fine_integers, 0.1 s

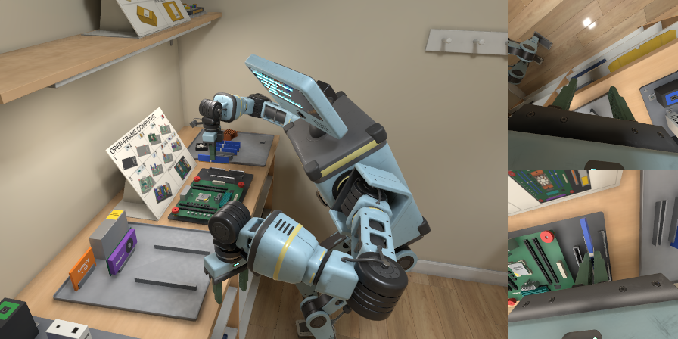R 480 -321 97, 0 -1 -100, -31 -95 1, 5. L 459 411 113, 1 0 -100, 89 46 1, 58. Base. Camera 492 1002 786, -12 -86 -50, -99 13 2
47958,-32126,9737,30971,-4881,-34,524,45890,41107,11309,16273,26833,89,5755,0,0,0

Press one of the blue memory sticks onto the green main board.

49471,-26015,10037,30994,-5023,83,0,45886,41118,11246,16279,26834,70,5755,-7,-10,2
